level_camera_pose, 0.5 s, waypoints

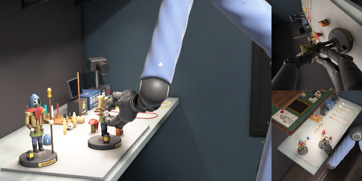R -102 395 1558, -54 34 77, -6 90 -44, 7, tips 0 -13 177, 15 22 178, -15 10 174. Base. Camera 548, 0 20 98, 100 2 0
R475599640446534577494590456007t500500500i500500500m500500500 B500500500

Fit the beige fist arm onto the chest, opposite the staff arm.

R475599640446534577494590456000t500511495m500489495
